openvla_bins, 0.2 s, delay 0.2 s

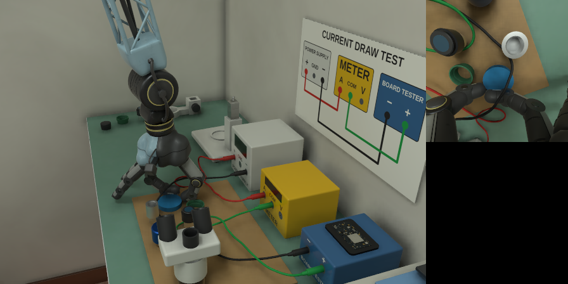R -95 124 956, 9 85 52, -97 -5 24, 0, tips 0 -33 168, 30 125 157, 0 -10 151, -30 128 154. Camera 1321, -1 -89 -45

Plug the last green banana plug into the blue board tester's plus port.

124 128 128 128 128 128 0 128 128 128 128 128 128 128 128 128 128 128 128
